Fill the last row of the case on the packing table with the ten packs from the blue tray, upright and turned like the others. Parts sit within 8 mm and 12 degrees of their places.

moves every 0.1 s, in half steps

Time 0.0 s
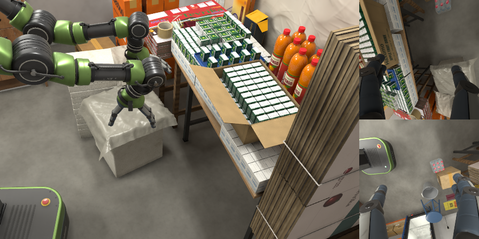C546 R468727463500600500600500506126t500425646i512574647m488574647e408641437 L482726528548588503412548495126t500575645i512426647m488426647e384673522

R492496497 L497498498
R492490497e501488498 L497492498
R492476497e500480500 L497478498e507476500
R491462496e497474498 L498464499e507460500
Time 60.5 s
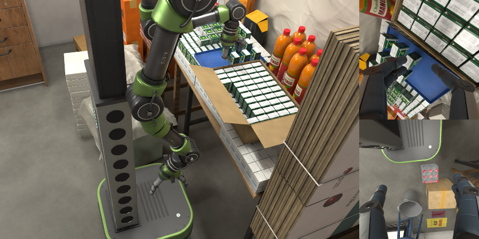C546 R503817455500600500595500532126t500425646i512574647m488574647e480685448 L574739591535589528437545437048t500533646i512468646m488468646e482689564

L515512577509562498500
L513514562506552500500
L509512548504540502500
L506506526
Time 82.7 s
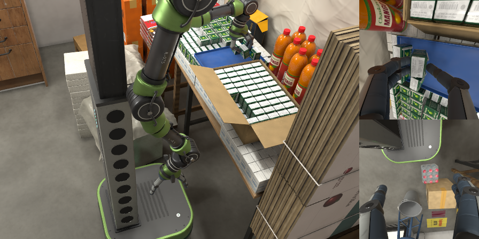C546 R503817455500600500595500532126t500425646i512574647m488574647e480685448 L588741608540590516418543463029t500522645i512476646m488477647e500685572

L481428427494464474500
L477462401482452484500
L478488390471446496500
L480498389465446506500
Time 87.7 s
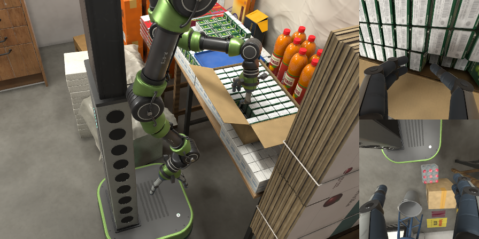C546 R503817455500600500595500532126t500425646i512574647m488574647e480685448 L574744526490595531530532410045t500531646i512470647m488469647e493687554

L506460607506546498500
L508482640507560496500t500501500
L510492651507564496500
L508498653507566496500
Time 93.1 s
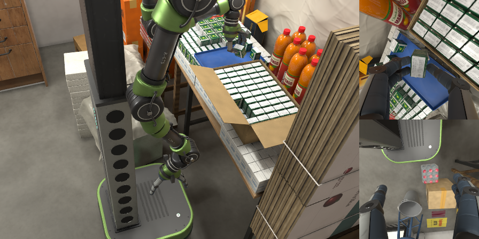C546 R503817455500600500595500532126t500425646i512574647m488574647e480685448 L578732589540589520448541425030t500523645i512477647m488477646e484689565

L497500359461446519500
L495500358464446522500
L495498358467444525500
L496498355469444526500
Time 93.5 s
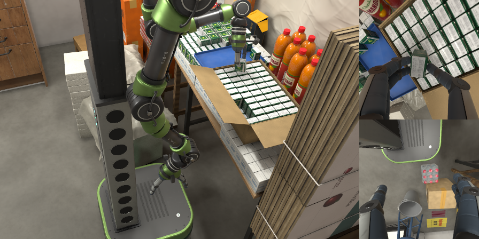C546 R503817455500600500595500532126t500425646i512574647m488574647e480685448 L577732564521597511475517405030t500523645i512477647m488477646e485689563

L496500352472442526500
L496502349477440525500
L494504346480436520500
L493504349480436514500
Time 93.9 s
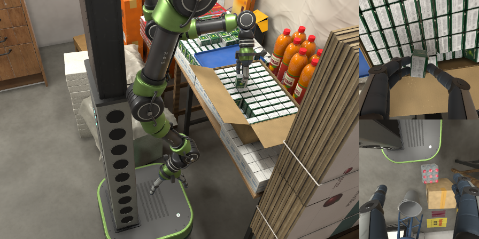C546 R503817455500600500595500532126t500425646i512574647m488574647e480685448 L576733536504600503511503401030t500523645i512477647m488477646e487689560

L493506370484446509500
L494504403485460504500
L498504444491478502500
hold
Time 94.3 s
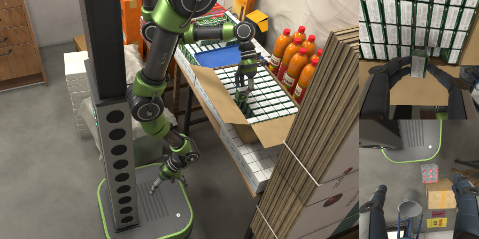C546 R503817455500600500595500532126t500425646i512574647m488574647e480685448 L575733520501600497533497406030t500523645i512477647m488477646e485689558

hold
hold
L498498501499500498500
hold
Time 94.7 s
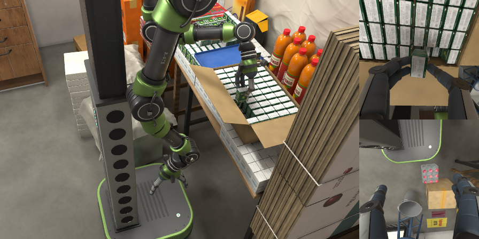C546 R503817455500600500595500532126t500425646i512574647m488574647e480685448 L575733520501600496533496406030t500523645i512477647m488477646e485689558

L499502498504500499500
L499508496514498501500
L500522494520498502500
L502540493518500503500
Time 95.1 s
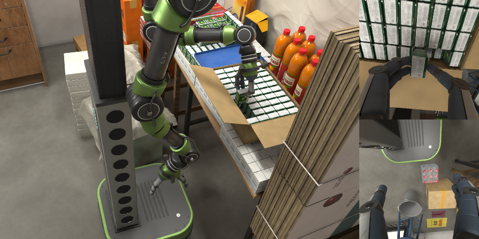C546 R503817455500600500595500532126t500425646i512574647m488574647e480685448 L575736520501600504534504406030t500523645i512477647m488477646e486689557

L502556490519500505500
L503566487522500508500
L503562485529500510500i500507498
L504548486530500511500
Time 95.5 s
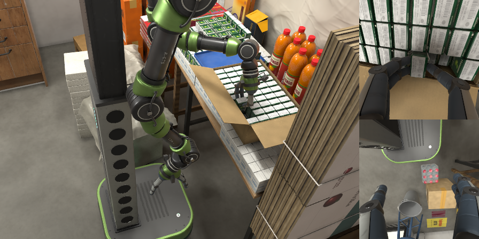C546 R503817455500600500595500532126t500425646i512574647m488574647e480685448 L576748518495598519533520408030t500523645i512477647m488477646e491688554

L503532487525500508500
L501518492517500504500
L499510496510500502500t500496499i500503499m500503500
Lt500499500i500500501m500500501
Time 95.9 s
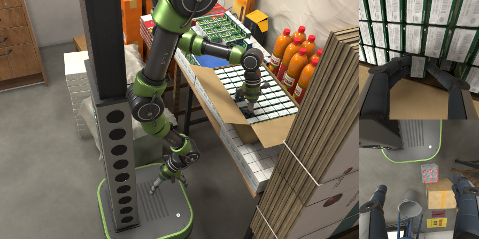C546 R503817454500600500595500532126t500425646i512574647m488574647e480685448 L577751516492595530532531411030t500523645i512477647m488476647e496686551

Lt500502500i500499500m500499500
Lt500503500i500498500m500498499
hold
hold
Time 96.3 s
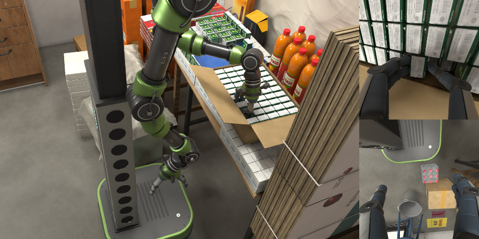C546 R503817455500600500595500532126t500425646i512574647m488574647e480685448 L577751516492595530532531411035t500526645i512474647m488474646e497686550

Lm500499500
hold
L498494501
L498486501
L497466503500502500500t500506500i500494499m500495500
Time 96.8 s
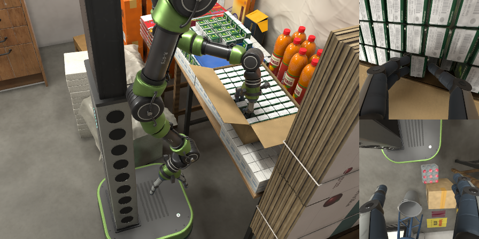C546 R503817455500600500595500532126t500425646i512574647m488574647e480685448 L577750516492595530532531411036t500526645i512474647m488474646e497686550

L498440507m500494500
L507432533502514499500i500495500
L520446580504536499500t500502500
L531470620506554498500
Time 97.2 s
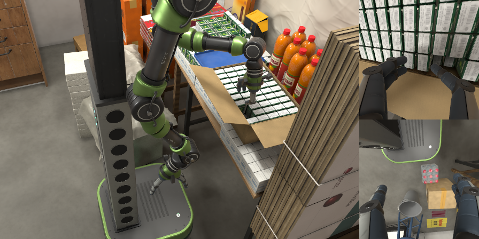C546 R503817454500600500595500532126t500425646i512574647m488574647e480685448 L578740522495595531524532408047t500532645i512468647m488468646e496686552

L537488641507562499500
L538496645509564498500
L538498645509566498500
L538500645509566498500
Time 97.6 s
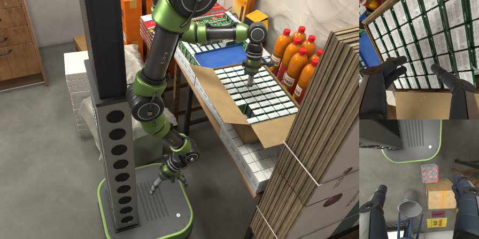C546 R503817455500600500595500532126t500425646i512574647m488574647e480685448 L586739548510593534487535407048t500532645i512468647m488468646e497686558

L538500645509566498500
L538498645510566497500
L537498647509566495500
L538498648509566495500
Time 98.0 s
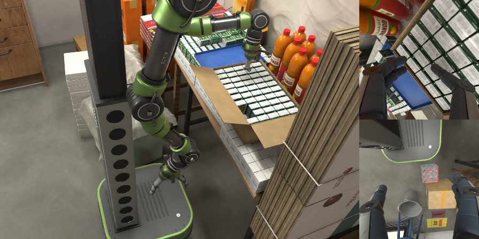C546 R503817455500600500595500532126t500425646i512574647m488574647e480685448 L593739575526591531452540422048t500532645i512468647m488468646e502685564

L538500648509566498500
L538504645509566498500
L538508645509566498500
L534512631509560498500
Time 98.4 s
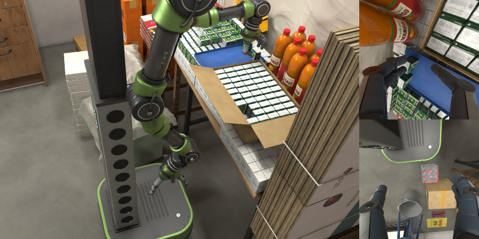C546 R503817455500600500595500532126t500425646i512574647m488574647e480685448 L601740601538590522426544449048t500532645i512468647m488468646e510681573

L527512603509548498500
L516510565506530498500
L507504530503514497500
hold
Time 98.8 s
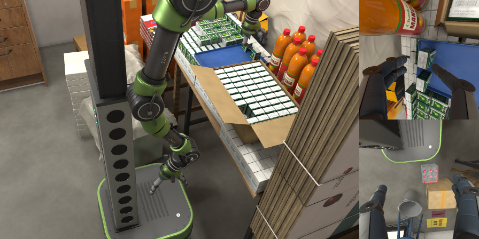C546 R503817455500600500595500532126t500425646i512574647m488574647e480685448 L605742616544589515417546469048t500532645i512468647m488468646e516677579

hold
hold
hold
hold
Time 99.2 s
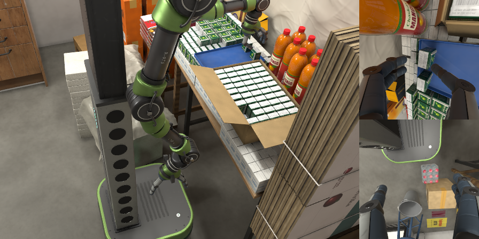C546 R503817455500600500595500532126t500425646i512574647m488574647e480685448 L605742616544588516417547469048t500532645i512468647m488468646e516677579

L501524502498500507500
L504548502497500513500
L504560502497500515500
L503552500496500514500
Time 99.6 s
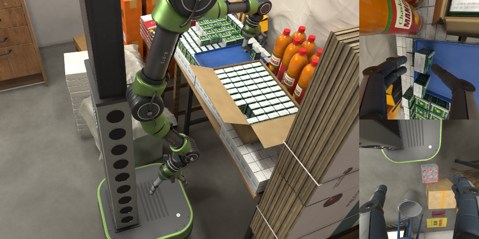C546 R503817455500600500595500532126t500425646i512574647m488574647e480685448 L606749616538591514414541468048t500532645i512468647m488468646e521674581

L500536500
L497520500
L490504498
L485492494
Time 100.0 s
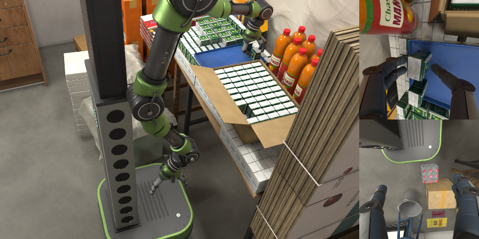C546 R503817455500600500595500532126t500425646i512574647m488574647e480685448 L606754616535593513413537468048t500532645i512468647m488468646e525671583

L481486493t500497500i500503500m500502500
L484486493m500503501
L485486494t500499500i500502500m500502500
L488488495t500495499i500505499m500504499
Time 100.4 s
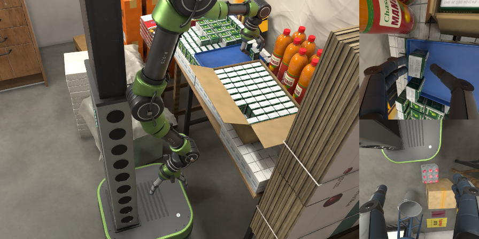C546 R503817455500600500595500532126t500425646i512574647m488574647e480685448 L603752615535593513413538468043t500530645i512470647m488470647e521674581

L489492496t500492499i500507499m500507499
Lt500492499i500507499m500506499
L496498498t500497501i500504500m500504500
Lt500502501i500499500m500499500
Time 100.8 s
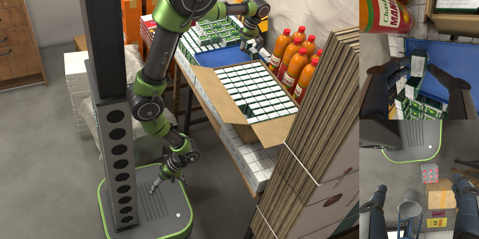C546 R503817455500600500595500532126t500425646i512574647m488574647e480685448 L602751615535593513413538468032t500524644i512475646m488475646e519675581

Lt500499500i500501500m500501500
Lt500495498i500504499m500503499
Lt500493498i500506499m500506499
L499494498
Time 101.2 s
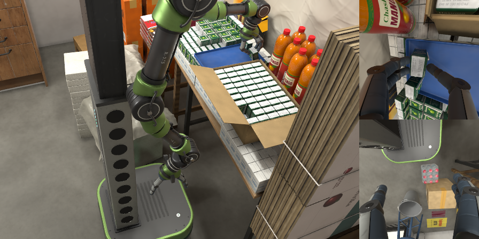C546 R503817455500600500595500532126t500425646i512574647m488574647e480685448 L602751615535593513413537468031t500523644i512476646m488476646e520675581

L499464498t500494499i500506499m500506499
L496432495500498497500
L494406477503490487500t500493498
L486402449502478480500i500506499
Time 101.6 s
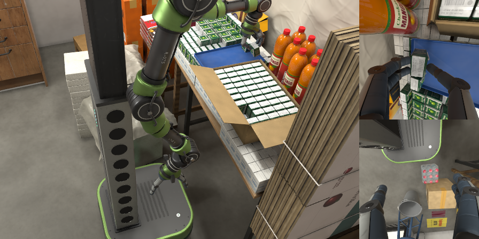C546 R503817455500600500595500532126t500425646i512574647m488574647e480685448 L602741614537592514415540466030t500523645i512477646m488477646e516677579

L474430407495464478500
L468462375485450482500
L464488358475444492500
L467496355469442503500
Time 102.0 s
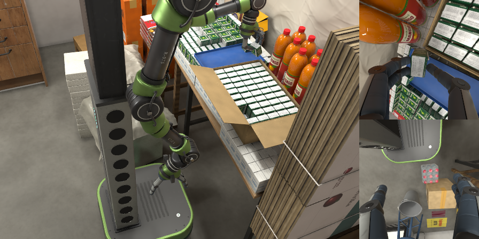C546 R502817455500600500595500532126t500425646i512574647m488574647e480685448 L597732595542588520432545442030t500523644i512477647m488476646e503684570

L468500360468444514500
L471500363467444520500
L471500363471444524500
L471498363474444525500
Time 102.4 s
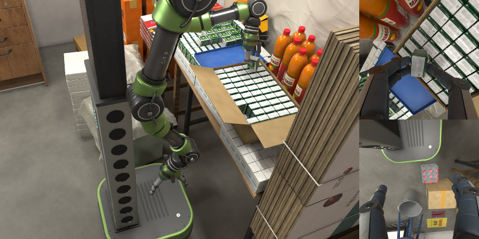C546 R503817455500600500595500532126t500425646i512574647m488574647e480685448 L592732570526595515454526415030t500523644i512477647m488476646e500686565

L468498360475442523500
L468498357477440519500
L466500354479438515500
L465500352479438512500
